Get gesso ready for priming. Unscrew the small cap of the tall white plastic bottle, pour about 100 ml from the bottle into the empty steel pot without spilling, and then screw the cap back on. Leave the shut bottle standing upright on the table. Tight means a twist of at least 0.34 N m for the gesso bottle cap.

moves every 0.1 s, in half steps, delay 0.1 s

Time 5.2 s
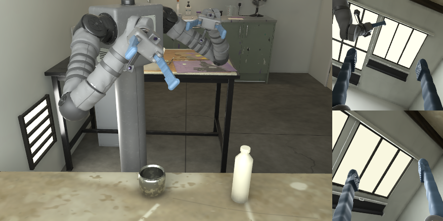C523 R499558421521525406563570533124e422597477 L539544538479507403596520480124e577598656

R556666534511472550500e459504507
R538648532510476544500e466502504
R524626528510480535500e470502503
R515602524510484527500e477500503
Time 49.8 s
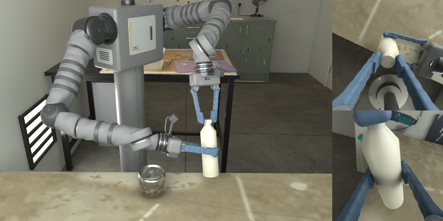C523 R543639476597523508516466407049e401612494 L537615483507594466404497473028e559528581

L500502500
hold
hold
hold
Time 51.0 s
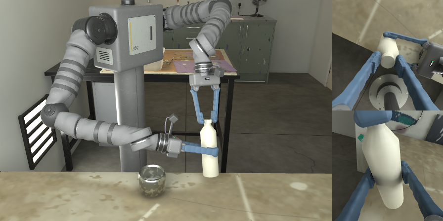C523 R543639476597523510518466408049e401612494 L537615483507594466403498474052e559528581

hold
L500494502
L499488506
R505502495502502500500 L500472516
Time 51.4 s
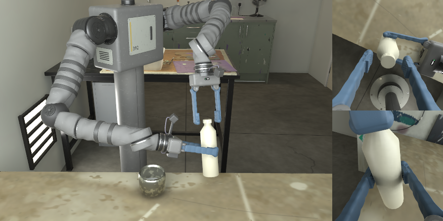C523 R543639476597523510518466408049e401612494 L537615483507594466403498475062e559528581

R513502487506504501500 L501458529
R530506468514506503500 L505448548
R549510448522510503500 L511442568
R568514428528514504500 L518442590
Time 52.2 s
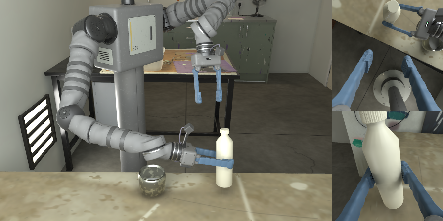C523 R558642460597524506509488401049e422613490 L541600504508593465403498475062e571513601

R550528446521512505500 L515476565
R530530468512508503500 L509486541
R514528483
R504524493
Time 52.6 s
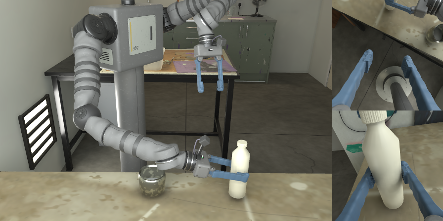C523 R566647451597526503503499400049e433613491 L544596514507594465403498475062e574510609

R500516498
R500510498
R500504500
hold
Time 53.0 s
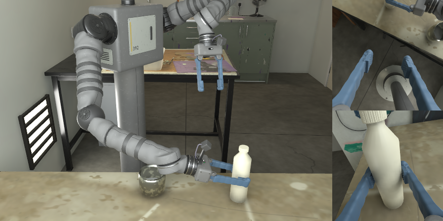C523 R566649451597526502502500400049e434614492 L544596515507594466403498475062e574509609

hold
hold
hold
hold
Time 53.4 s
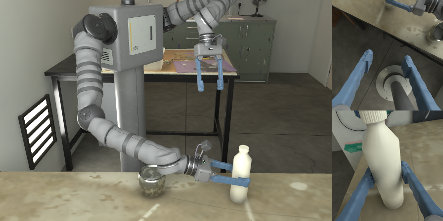C523 R566649451597526502502500400049e434614492 L544596515507594466403498475062e574509609

hold
hold
hold
R500500500
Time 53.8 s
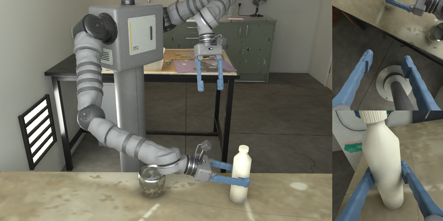C523 R566649451597526502502500400049e434614492 L544596515507594466403498475062e574509609

hold
hold
hold
R500500500500500500540
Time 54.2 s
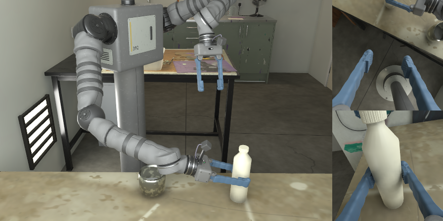C523 R566649451597526502502500400049e434614492 L544596515507594466403498475062e574509609

R500500500500500500540
R500500500500500500540
R500500500500500500540
R500500500500500500540
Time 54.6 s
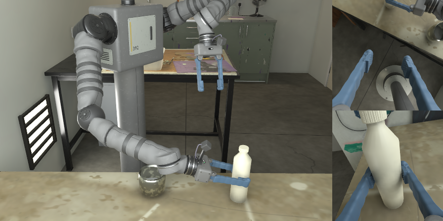C523 R566649451597526502502500400058e434614492 L544596515507594466403498475062e574509609

R500500500500500500530
hold
hold
hold
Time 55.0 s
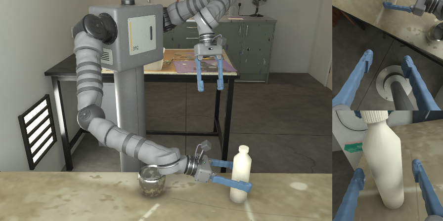C523 R566649451597526502502500400100e434614492 L544596515507594466403498475062e574509609

R492496500
R482492500
R457482498
R431468496
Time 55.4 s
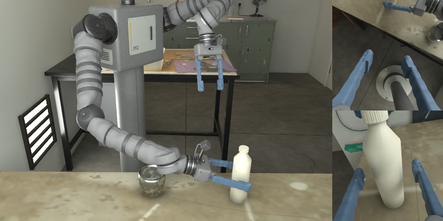C523 R565649451597526502502500400100e431614491 L544596515507594466403498475062e574509609

R410450497
R396432496 L500500500
R391418499
R394408498
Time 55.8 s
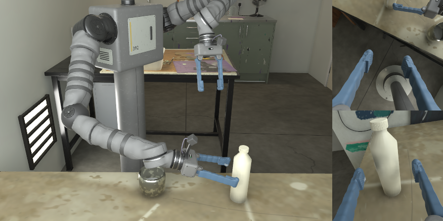C523 R551641450597526501501499400100e413608487 L544596515507594466403498475062e574509609

R408414499
R428428500
R454452502
hold
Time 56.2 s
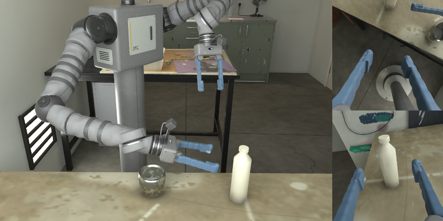C523 R537628450596526501502499400100e398599484 L544596515507594466403498475062e574510609

hold
R498498500
hold
hold
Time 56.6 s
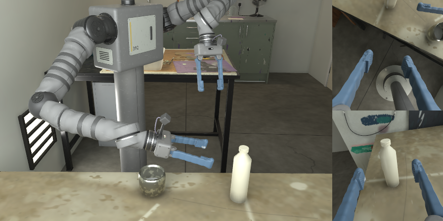C523 R535626450597526502502500400100e397598484 L544596515507594466403498475062e574509609

hold
hold
hold
hold
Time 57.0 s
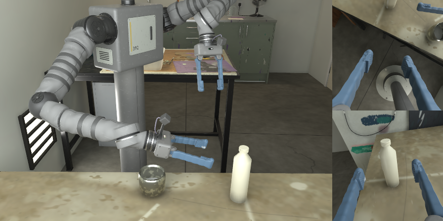C523 R535626450597526502502500400100e397598484 L544596515507594466403498475062e574509609

hold
hold
hold
hold
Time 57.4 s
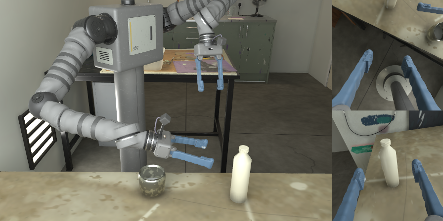C523 R535626450597526502502500400100e397598484 L544596515507594466403498475062e574509609

hold
hold
hold
hold
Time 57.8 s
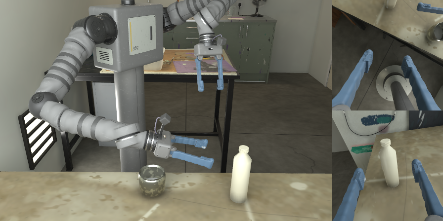C523 R535626450597526502502500400100e397598484 L544596515507594466403498475062e574509609

hold
hold
hold
hold
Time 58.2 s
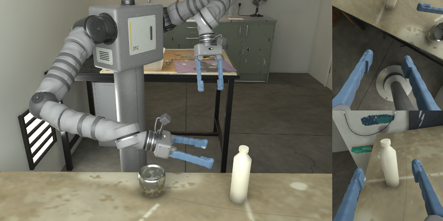C523 R535626450597526502502500400100e397598484 L544596515507594466403498475062e574509609

done
